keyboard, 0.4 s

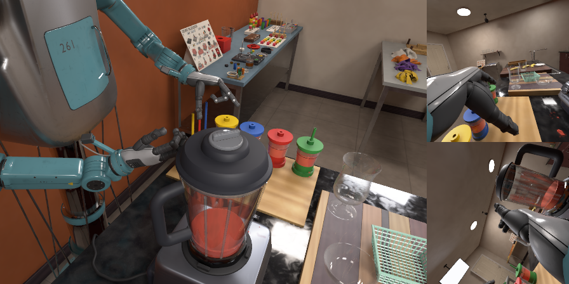R -78 353 589, 58 -51 64, 70 -8 -71, 0, tips 65 95 80, 23 80 105, 5 84 111. L 35 409 780, 34 75 -57, -93 36 -7, 73, tips 15 13 123, 16 -106 123, 7 -44 74. Base. Camera 651, 3 56 83, 100 -5 0

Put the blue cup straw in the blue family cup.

L> a9 f4 w42 i10 e8 j3 x28 thumb 1 -20 2 index -1 20 2
